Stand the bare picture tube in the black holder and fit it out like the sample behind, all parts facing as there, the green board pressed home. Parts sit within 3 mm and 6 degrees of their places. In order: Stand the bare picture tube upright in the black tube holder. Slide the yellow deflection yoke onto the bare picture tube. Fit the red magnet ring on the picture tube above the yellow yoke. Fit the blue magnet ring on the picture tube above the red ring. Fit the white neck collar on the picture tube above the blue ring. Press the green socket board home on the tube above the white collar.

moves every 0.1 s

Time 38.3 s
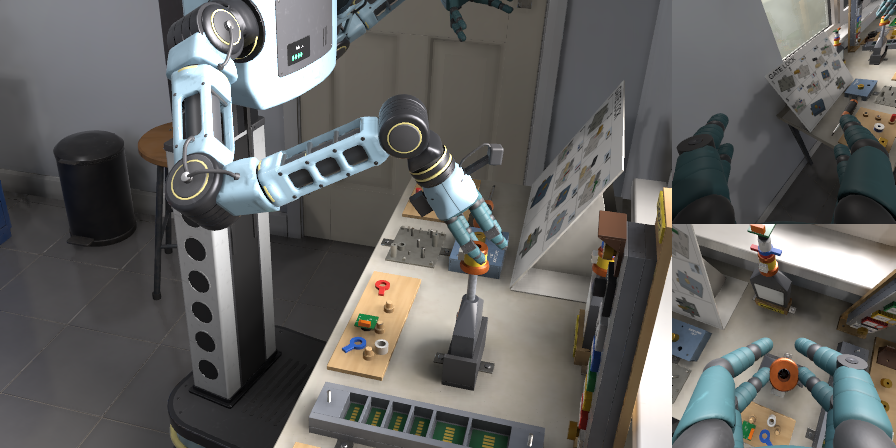C530 R551650496557582502505499400022t519481632i519519631m481521632r481478632e450634506 L583625697554536424417535458112t519566631i519434631m481434631r481566631e492644713

R499528500m500476490e494510507
R499530500e494511508
R498526500r500525491
R499519501m500475489r500525490
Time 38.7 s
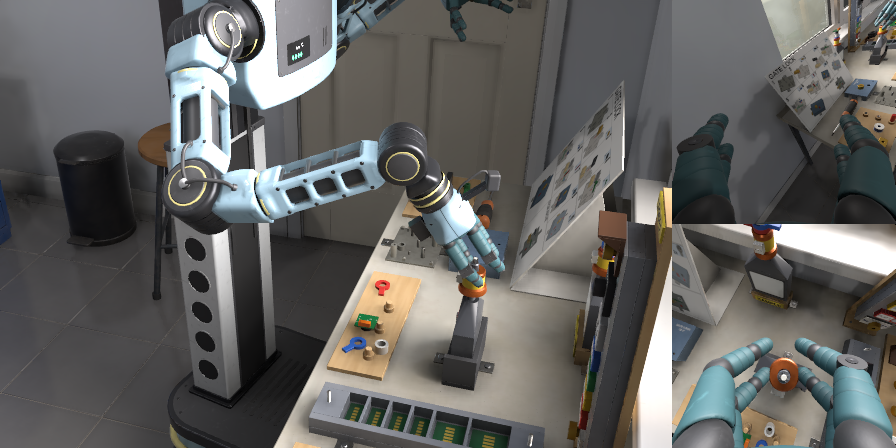C530 R551660496557582502505499400022t519481632i519519631m481521632r481478632e448637509 L583625697554536424417535458112t519566631i519434631m481434631r481566631e492644713

R499511501r500526490
hold
R499501500m500474489r500526489
Rr500527489
hold
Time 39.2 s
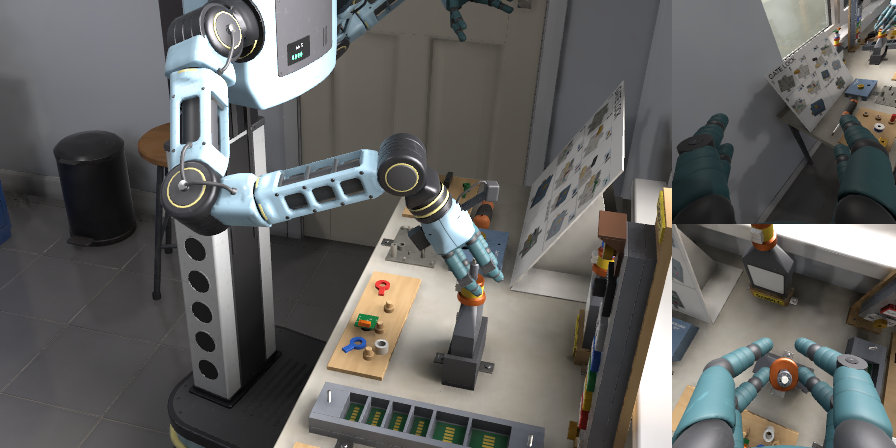C530 R551663496557582502505499400022t519481632i519519631m481521632r481478632e448638509 L583625697554536424417535458112t519566631i519434631m481434631r481566631e492644713

Rm500473488
Rt500498500i500503501m500501500r500500501
Rt500486503i500514504m500512503r500489503
Rt500472503i500528504m500524503r500475503
Rt500462501i500540500m500537500r500461499
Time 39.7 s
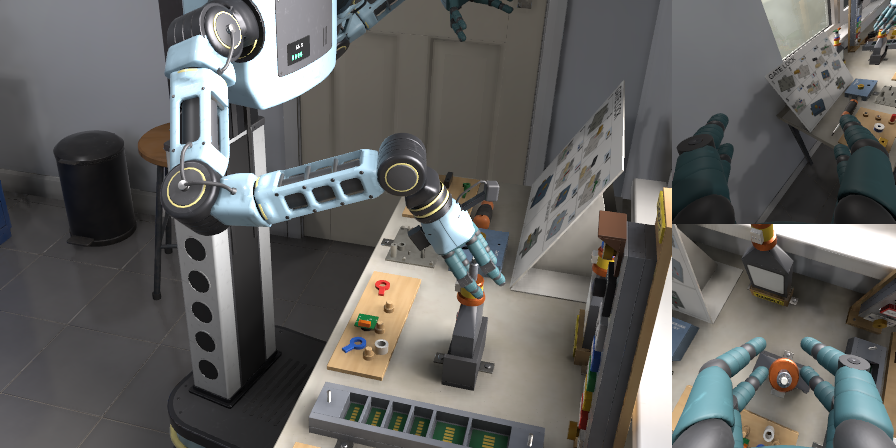C530 R551663496557582502505499400045t519468634i519530634m481530634r481470634e448638509 L583625697554536424417535458112t519566631i519434631m481434631r481566631e492644713

Rt500466497m500536497
Ri500524496r500477496
Rr500488497
hold
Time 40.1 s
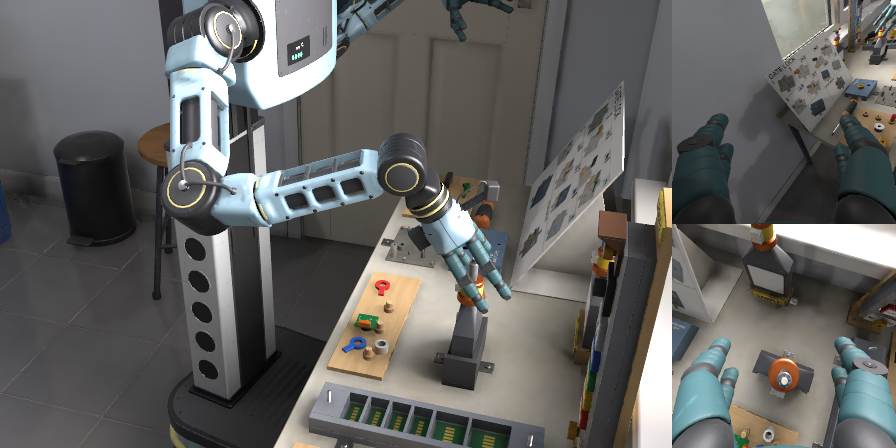C530 R551663496557582502505499400111t519435632i519563632m481564632r481437632e448638509 L583625697554536424417535458112t519566631i519434631m481434631r481566631e492644713

hold
R497496500
R495491500
R492482500
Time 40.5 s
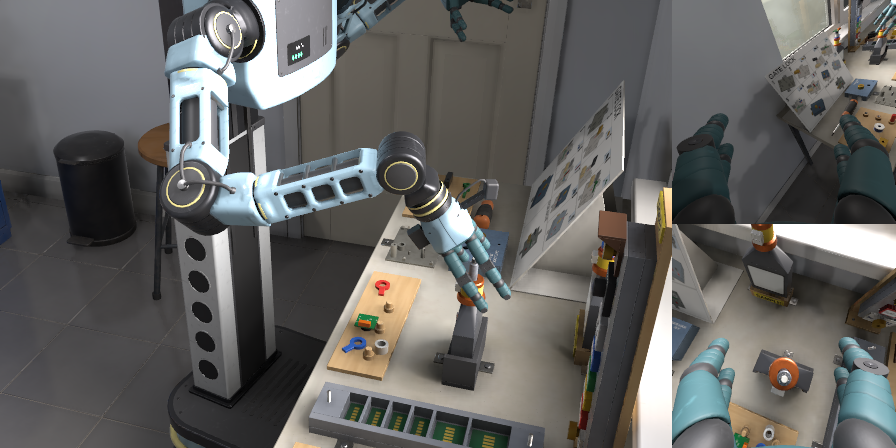C530 R551662496557582502505499400112t519435631i519565632m481566631r481435631e447637509 L583625697554536424417535458112t519566631i519434631m481434631r481566631e492644713

R488474501
R485468504500498500500
R482467510500496500500t500505500i500495500m500494500r500506500
R480473521500491501500t500511500i500489500m500488500r500512500e490493496
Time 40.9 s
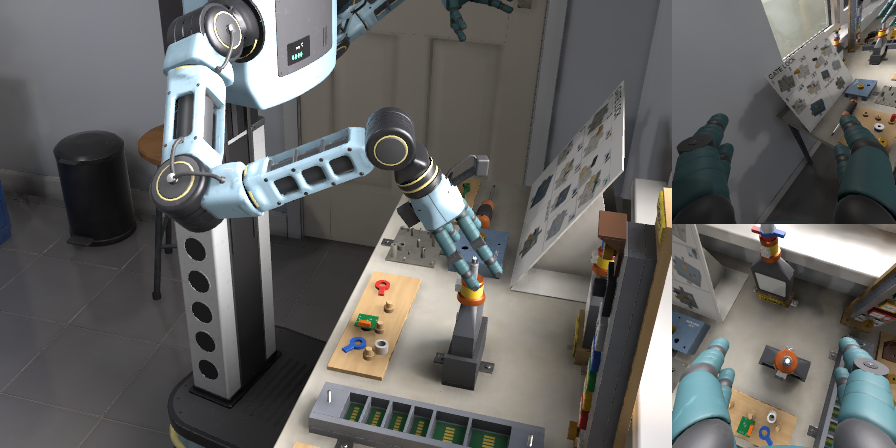C530 R546652497557582503507498400112t519436631i519565632m481565631r481435631e444634507 L583625697554536424417535458112t519566631i519434631m481434631r481566631e492644713

R478482532500487502500t500511500e488497498
R477497542500482503500t500510499i500490499m500489499r500511499e486501501
R477510549500479503500t500510499i500490499m500489499r500511499
R478524550500477503500t500511497i500490500m500489498r500511497
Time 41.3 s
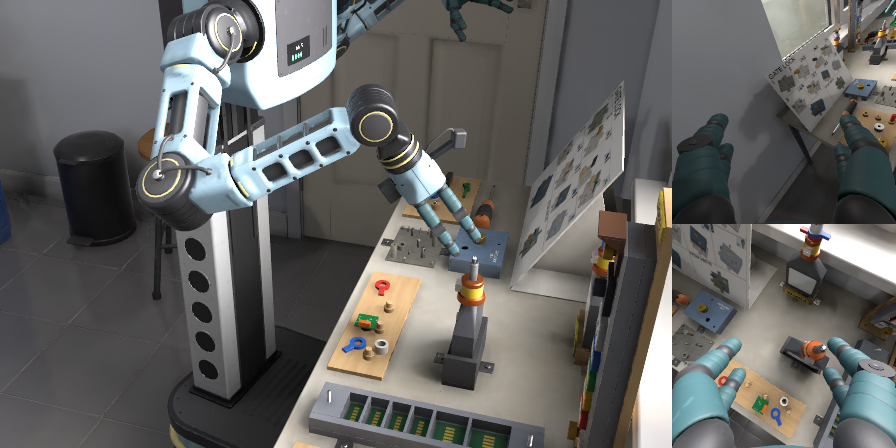C530 R539649510554584512525498403086t519450631i519552631m481551631r481449631e440634506 L583625697554536424417535458112t519566631i519434631m481434631r481566631e492644713

R478533549500476503500t500512489i500489493m500488490r500512489
R479539548500476503500t500517483i500488488m500485485r500516484
R479542547500476503500t500515484i500483482m500484483r500516484
R480543546500476503500t501511488i500486485m500487487r500512487e490511511
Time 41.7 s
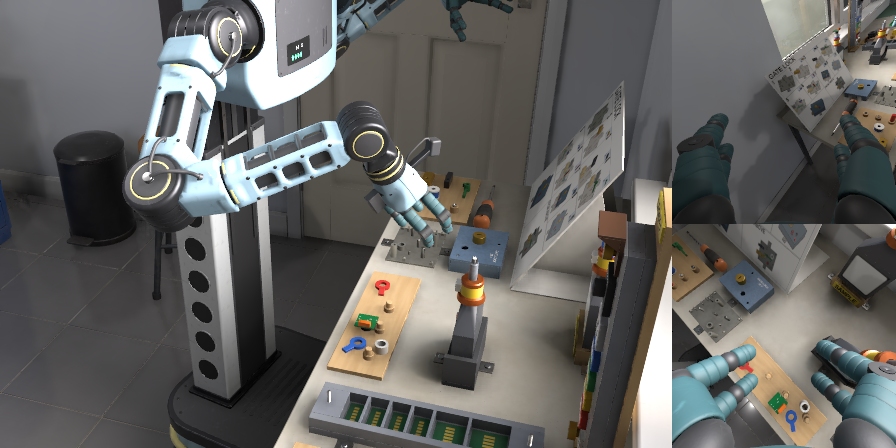C530 R532662527545585525551499414052t518469616i519537622m481534619r481467618e434636509 L583625697554536424417535458112t519566631i519434631m481434631r481566631e492644713

R480544544499476503500t501509493i500489488m500490490r500509491e493512512
R481546542499477503500t500503498i500491493m500493495r500507495
R482547539499477502500t500503498i500497497m500498497r500502497
R484546533499479502500t500502499i500497498m500497499r500503499
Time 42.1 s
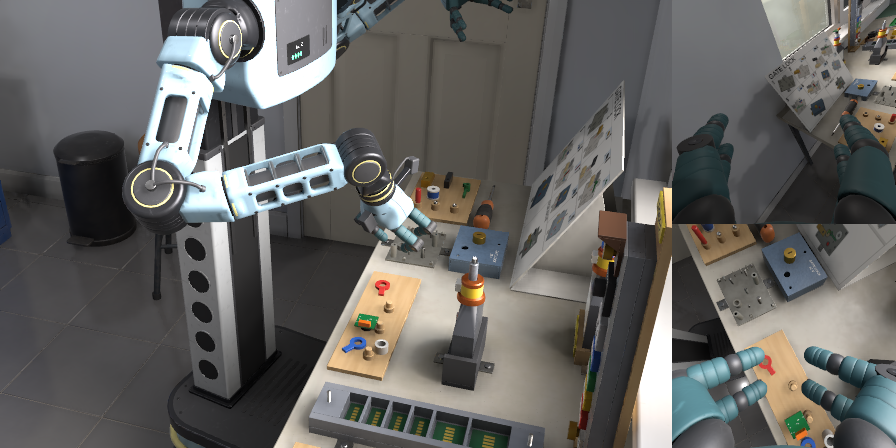C530 R526678543534587535573499432033t519476610i519525610m481524610r481476610e432640513 L583625697554536424417535458112t519566631i519434631m481434631r481566631e492644713

R487542527499481502500t500500499i500500499m500500499r500501499
R490532519499486501500t500502499i500496498m500496498r500505498
R493521513499491501500i500499499m500498499r500501499
R496511507499495500500t500503499i500496498m500495498r500504498
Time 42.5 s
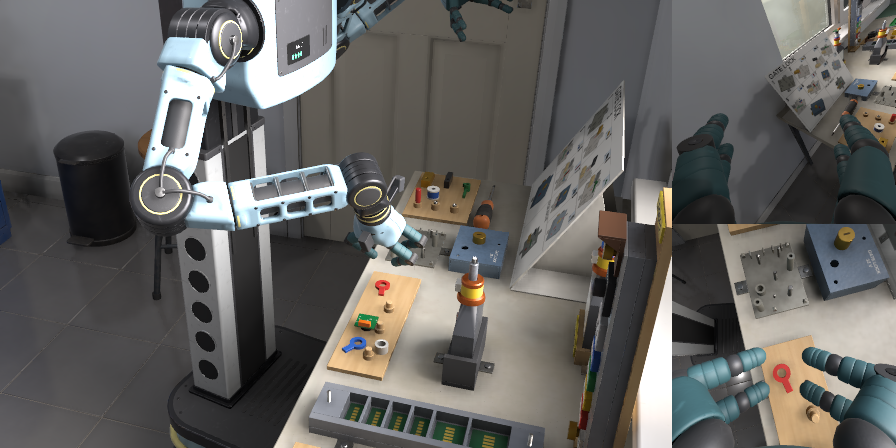C530 R522690551525588540585500447029t519478608i519523609m481522608r481479608e433643516 L583625697554536424417535458112t519566631i519434631m481434631r481566631e492644713

Rt500500501i500500501m500500501r500499501
Ri500500501m500501501
Ri500501501
hold
R499500499
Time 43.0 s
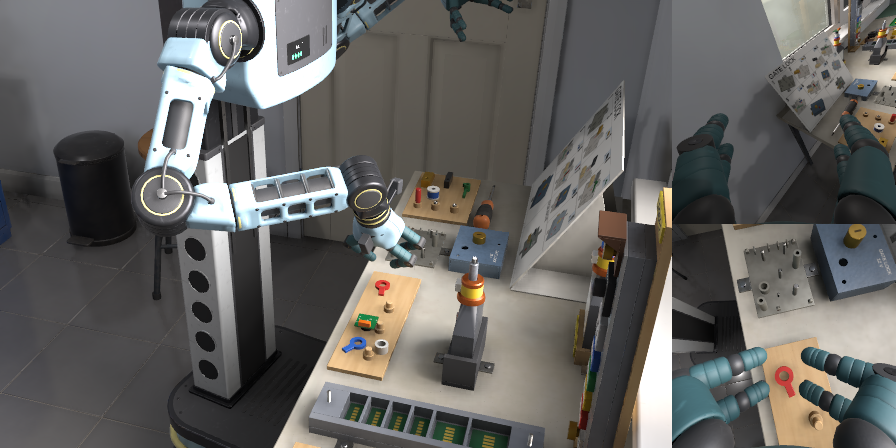C530 R522691551524588540586500448029t519478609i519523609m481522609r481478609e433643516 L583625697554536424417535458112t519566631i519434631m481434631r481566631e492644713

R499504499
R499510499
R500517500
R500522500
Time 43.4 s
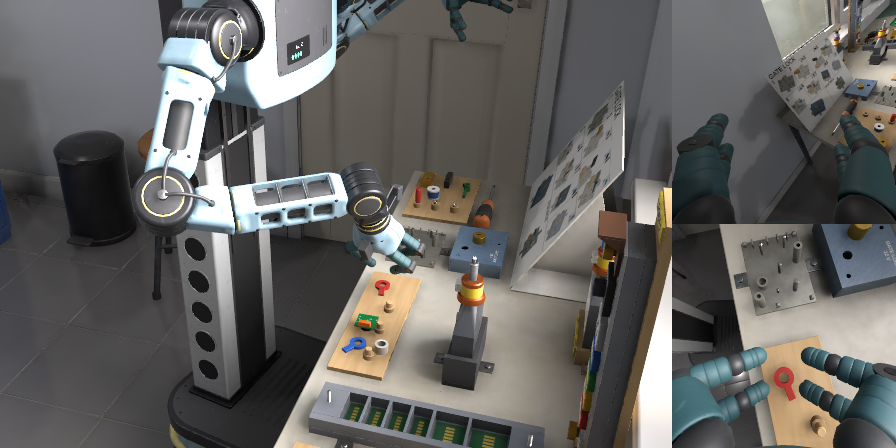C530 R522695551524588540586500448029t519478609i519523609m481522609r481478609e433644516 L583625697554536424417535458112t519566631i519434631m481434631r481566631e492644713

R499522500500501500500
R499520500e499507507
R499514500e499506506
R499509499500500500500
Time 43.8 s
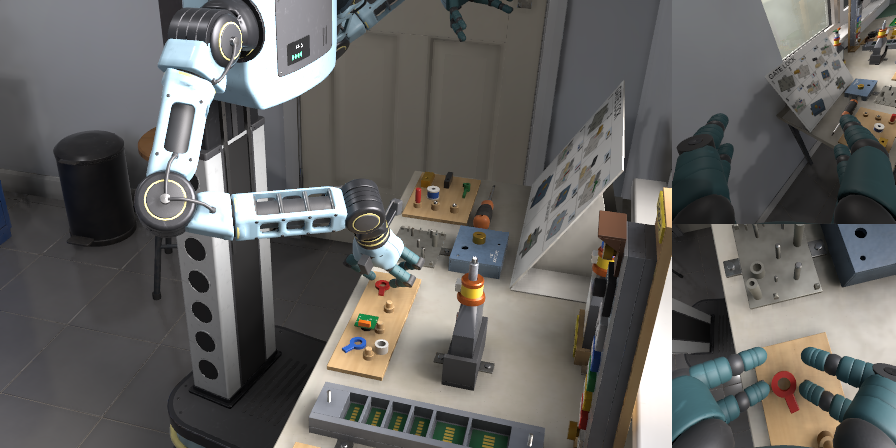C530 R522702551524588540585500448029t519478609i519523609m481522609r481478609e433646519 L583625697554536424417535458112t519566631i519434631m481434631r481566631e492644713

R499504500
R499502500
hold
Rt500505500i500495500m500495500r500505500
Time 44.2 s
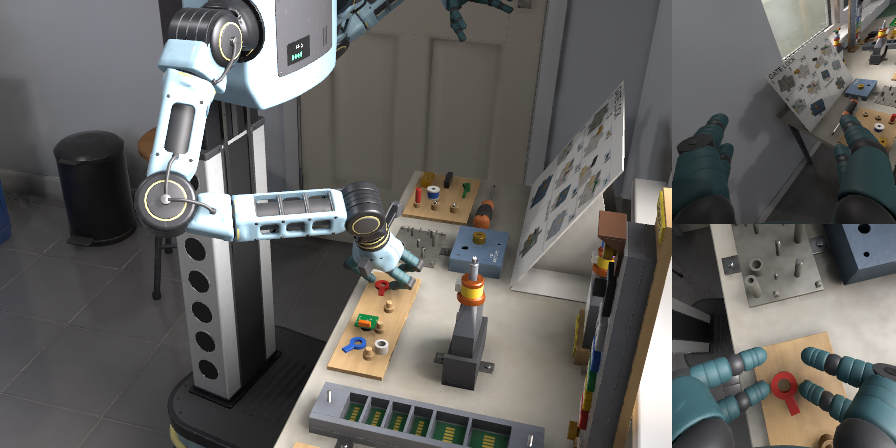C530 R522703551524588540585500448028t519478609i519523609m481522609r481478609e433646519 L583625697554536424417535458112t519566631i519434631m481434631r481566631e492644713

hold
Rt500505500i500495500m500495500r500505500
Rt500505500i500495500m500495500r500505500
Rt500505500i500495500m500495500r500505500
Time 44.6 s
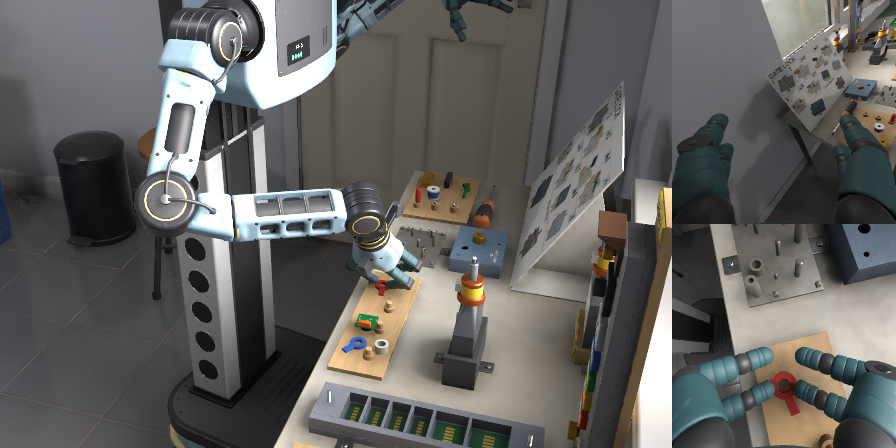C530 R522703551524588540585500448016t519484609i519517609m481516609r481484609e433646519 L583625697554536424417535458112t519566631i519434631m481434631r481566631e492644713

Rt500505500i500495500m500495500r500505500
Rt500505500i500495500m500501500r500499500
Rt500505500i500495500
Rt500505500i500495500
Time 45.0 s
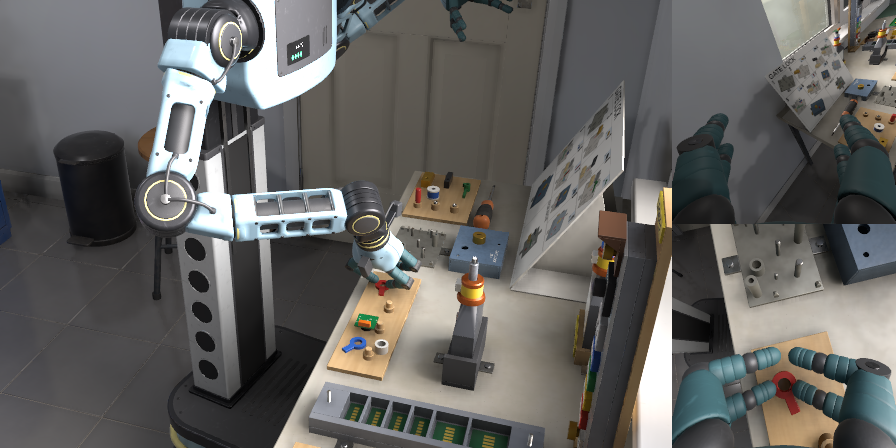C530 R522702551524588540585500448004t519491609i519511609m481516609r481484609e433646519 L583625697554536424417535458112t519566631i519434631m481434631r481566631e492644713

Rt500505500i500495500m500501500
Rt500505500i500495500
Rt500500499i500499500m500499500r500501500
Rt500501498i500498498m500497498r500503498
Rt500502499i500497498m500496499r500504499
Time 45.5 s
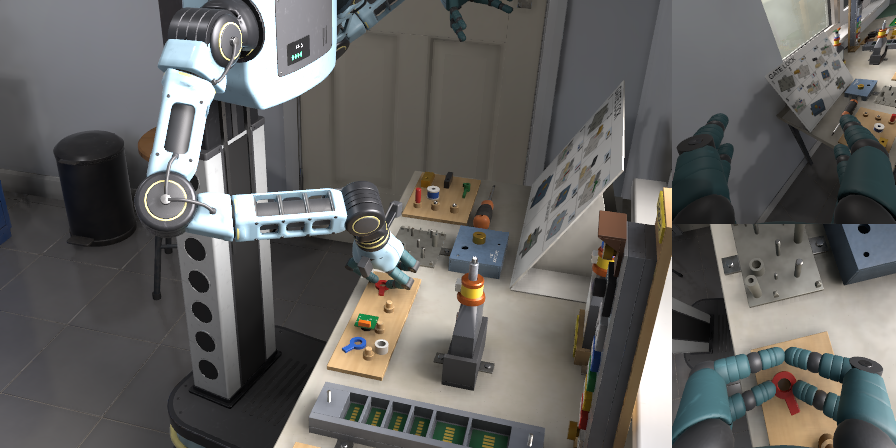C530 R522703551524588540585500448000t519494609i519507609m481515608r481485608e433646519 L583625697554536424417535458112t519566631i519434631m481434631r481566631e492644713

R500499500t500503498i500496497m500495498r500505498
R500496500t500502499i500498498m500497499r500503499
R500491500i500498499
R499484499
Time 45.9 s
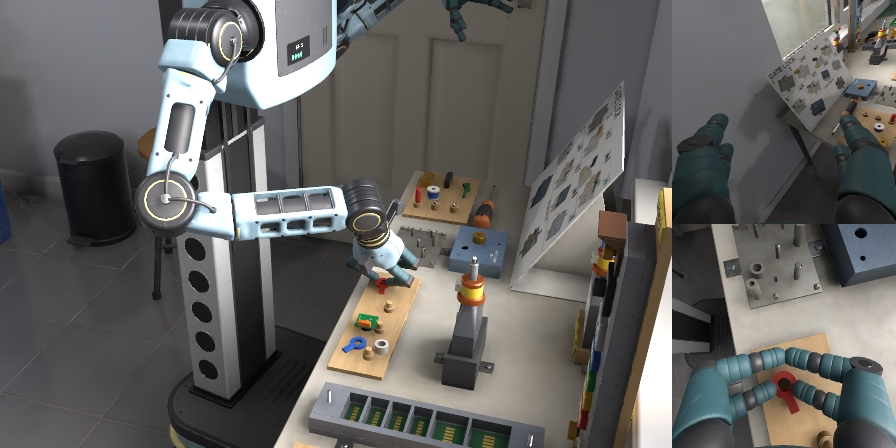C530 R522701551524588540585500448000t519495609i519507609m481515609r481485609e433646519 L583625697554536424417535458112t519566631i519434631m481434631r481566631e492644713

R499479500i500498499
R499478500
R499480500
R500486500t500501500
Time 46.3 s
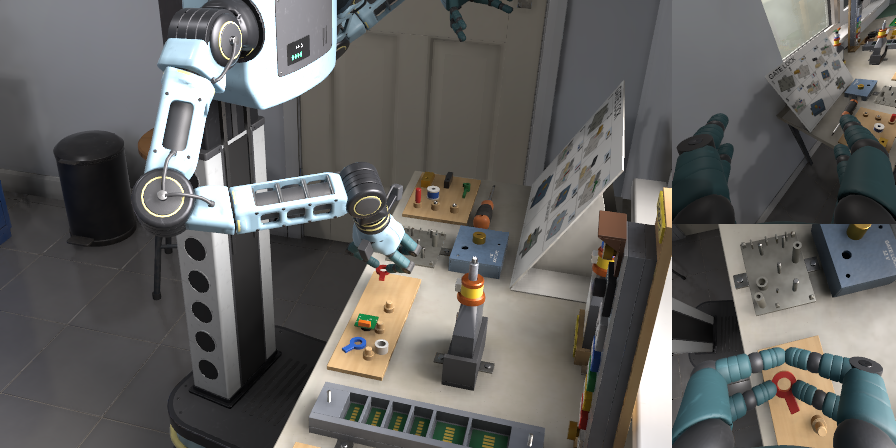C530 R522693551525588540585500448000t519495609i519507609m481515609r481485609e433644517 L583625697554536424417535458112t519566631i519434631m481434631r481566631e492644713

hold
Rt500500499i500499499
hold
R499500500
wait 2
R499500499
Rt500501500i500498499
hold
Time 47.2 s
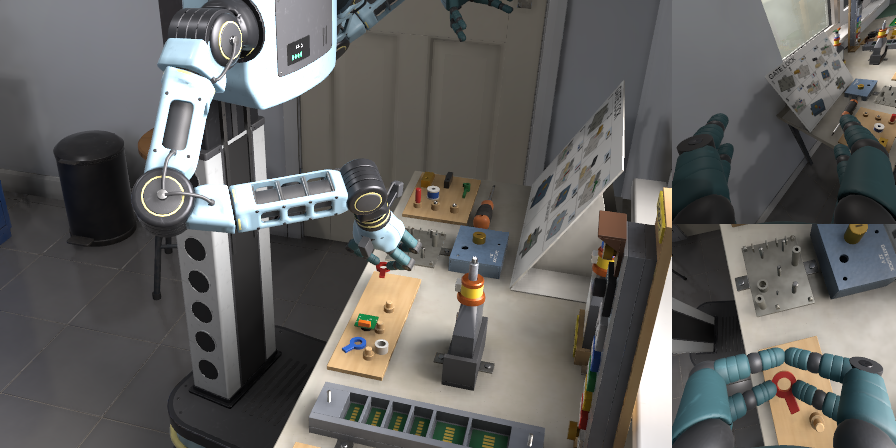C530 R522693551524588540585500448000t519494609i519507609m481515609r481485609e433643516 L583625697554536424417535458112t519566631i519434631m481434631r481566631e492644713

R499500500
Rt500502499
hold
R499500500
R499499499500501500500
R500498498500503500500
R501495497500507500500
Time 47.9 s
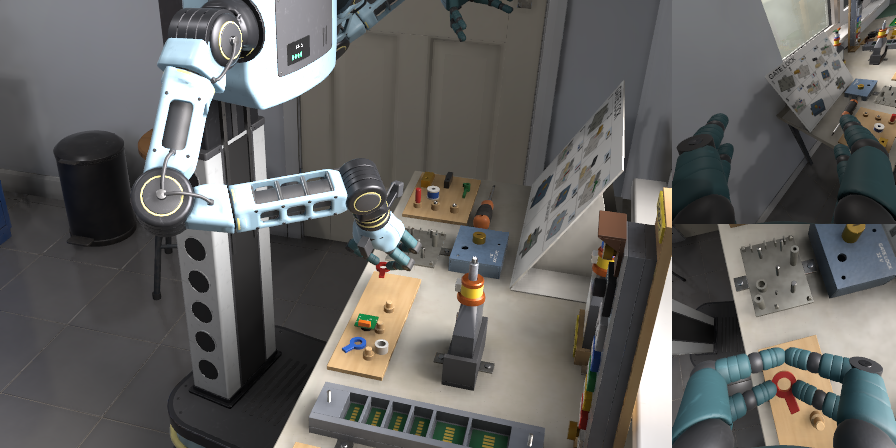C530 R522692551525588540584500446000t519494609i519507609m481515609r481485609e433643516 L583625697554536424417535458112t519566631i519434631m481434631r481566631e492644713

R502492495500511500500
R503488492500516500500t500501500i500499499
R504485491500520500500e492500503
R505484490500522500500t500501499
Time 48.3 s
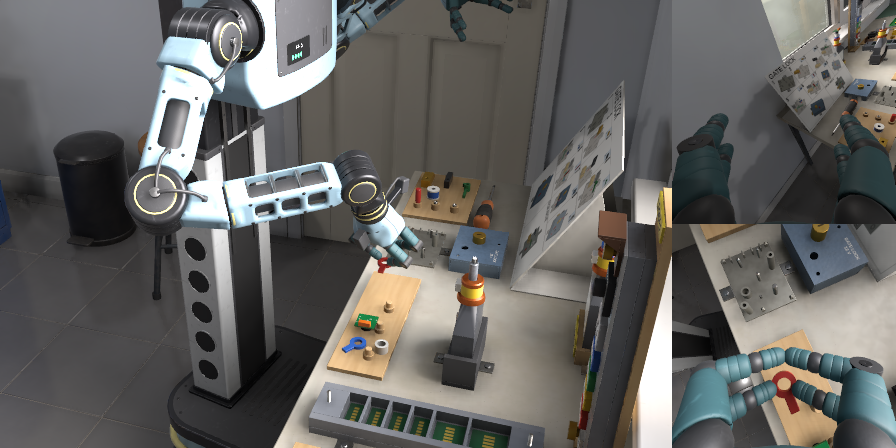C530 R523688548532588534572500431000t519494609i519508609m481515609r481485609e431643516 L583625697554536424417535458112t519566631i519434631m481434631r481566631e492644713

R506483490500523500500
R506483489499524500500
R505483489499524500500
R505483489499524500500
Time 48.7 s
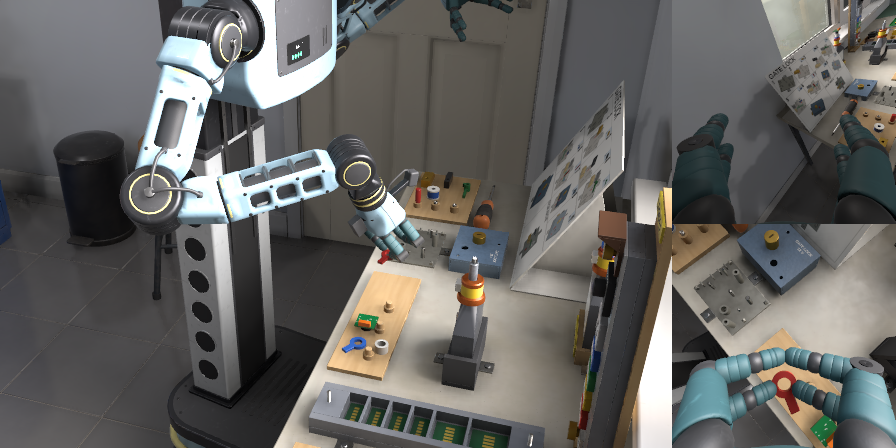C530 R525682544540589523549500413000t519494609i519508609m481515609r481485609e429643517 L583625697554536424417535458112t519566631i519434631m481434631r481566631e492644713

R505483489500523499500e500506506
R505484489500523499500
R505485488500523500500
R505486487500524500500
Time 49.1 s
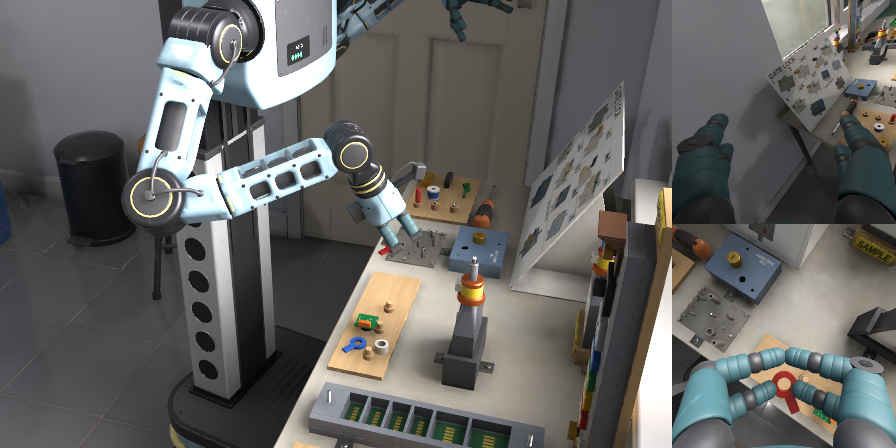C530 R528677540545589511523500403000t519494609i519508609m481515609r481485609e429645519 L583625697554536424417535458112t519566631i519434631m481434631r481566631e492644713

R506486486499524500500
R507487485499524500500
R507487484499523500500
R506488484500523500500e515510508
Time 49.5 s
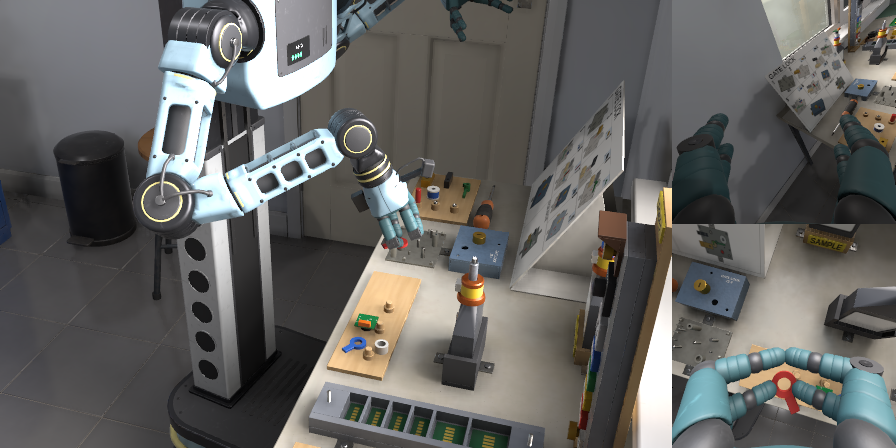C530 R530672534546589497495499400000t519494609i519508609m481515609r481485609e433648521 L583625697554536424417535458112t519566631i519434631m481434631r481566631e492644713

R506488484500523500500e517508506
R506488485500524500500e518501498
R506487485500524500500e519492488
R506488484500523501500e519487482
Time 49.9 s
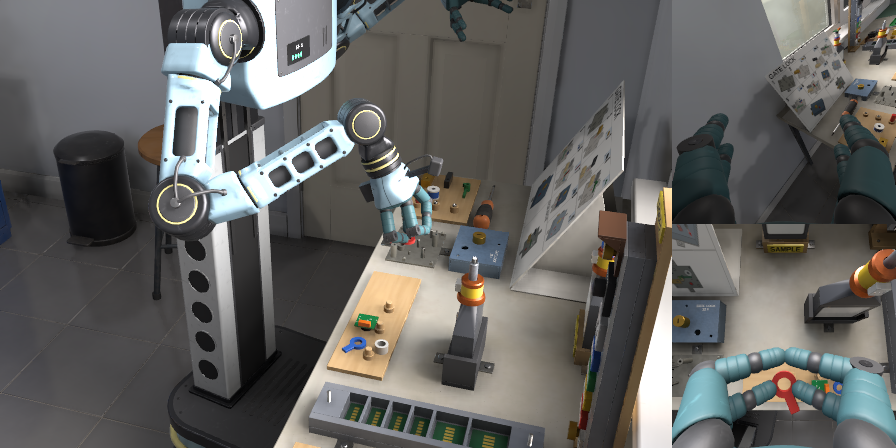C530 R532668529543589484467500406000t519494609i519508609m481515609r481485609e439648520 L583625697554536424417535458112t519566631i519434631m481434631r481566631e492644713

R506488483499523501500e520484480
R505488484500523500500e521484482
R505487484500524500500e521483483
R505488485500524500500e522483485
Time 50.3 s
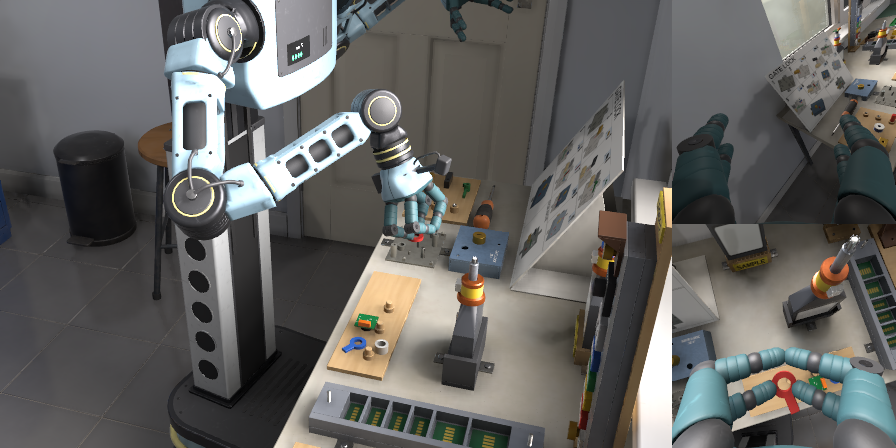C530 R534664523536589473441499419000t519494609i519508609m481515609r481485609e446643514 L583625697554536424417535458112t519566631i519434631m481434631r481566631e492644713

R505487485500523500500e523482486
R505488484500523500500e522482487
R504487484500523500500e522481488
R504487485500524500500e522480489
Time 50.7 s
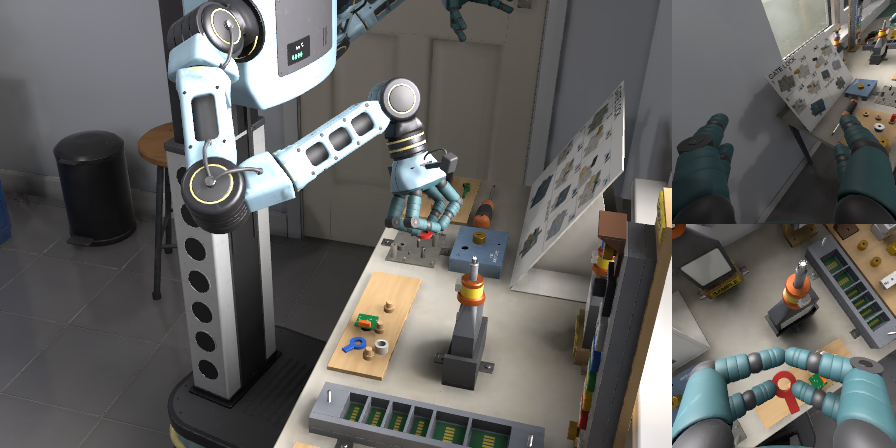C530 R536660517527589464421499439000t519494609i519508609m481515609r481485609e454637509 L583625697554536424417535458112t519566631i519434631m481434631r481566631e492644713

R504487485500524500500e522479490
R505488485500523501500e522479491
R505488485500523501500e522478492
R504487486500523500500e521478493
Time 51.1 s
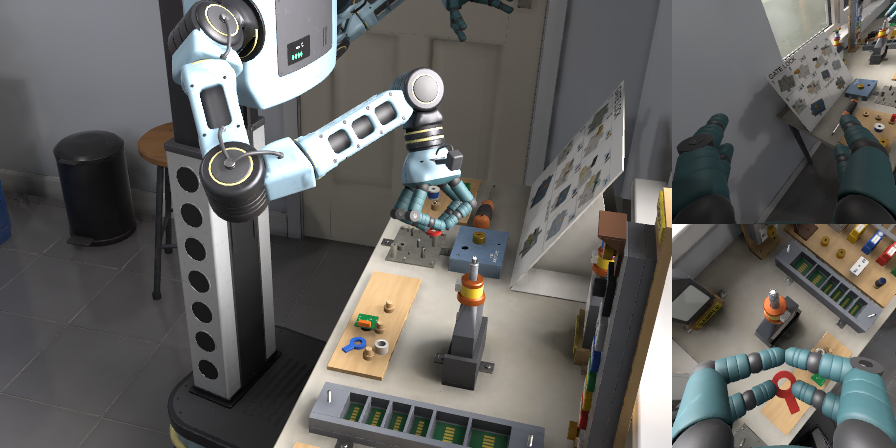C530 R538656512515589458407498463000t519494609i519508609m481515609r481485609e462629506 L583625697554536424417535458112t519566631i519434631m481434631r481566631e492644713

R504487486500523500500e520477494
R503487485500523500500e518477495
R504488485500524500500e518478496
R504490485500524500500e517478497
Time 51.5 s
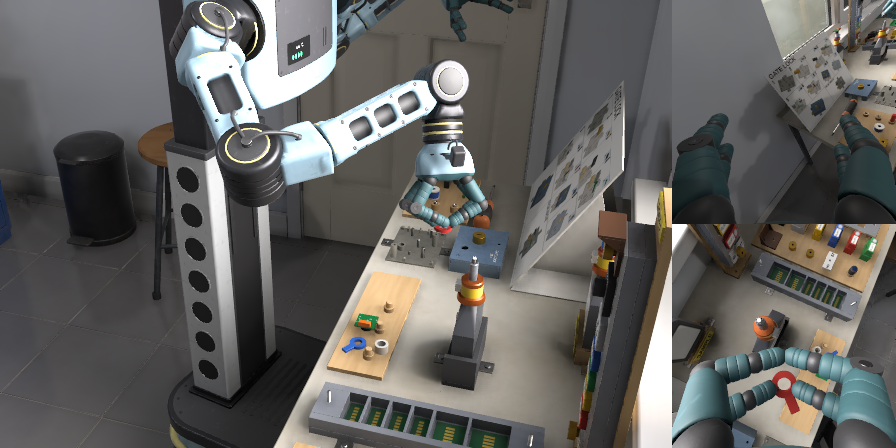C530 R539652507502589455400498491000t519494609i519508609m481515609r481485609e468622504 L583625697554536424417535458112t519566631i519434631m481434631r481566631e492644713

R505493485500523500500e516476497
R505496484500523500500e515479499
R505499483500523499500e515483501
R505501483500523499500e515488503
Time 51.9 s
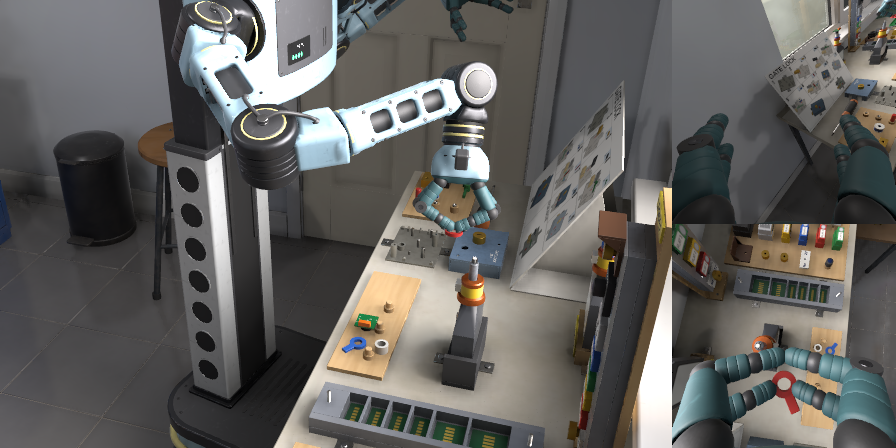C530 R541651501490589456402498519000t519494609i519508609m481515609r481485609e474614503 L583625697554536424417535458112t519566631i519434631m481434631r481566631e492644713

R505502483500523500500e516490505
R506503484500523500500e516491506
R506503484500523500500e516491507
R505504485500522499500e515490506
